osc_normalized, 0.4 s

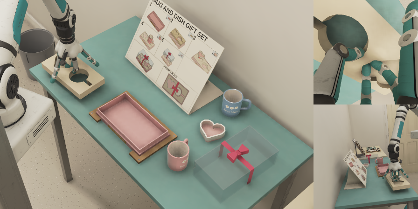R 574 140 62, 0 0 -100, 55 83 0, 18, tips 0 -17 146, 97 -31 142, 9 15 145, -9 14 145, -97 -31 142. Base. Camera -552 -773 1402, 61 29 -74, 44 -90 1

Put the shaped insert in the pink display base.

[-0.160, -0.506, 0.157, 0.011, 0.005, -0.054, 0.95, 0.000, 0.000, 0.000, 0.000, 0.000, 0.000, 0.000, 0.000, 0.000, 0.000, 0.000, 0.000, 0.000, 0.000, 0.000, 0.000, 0.000, 0.000]
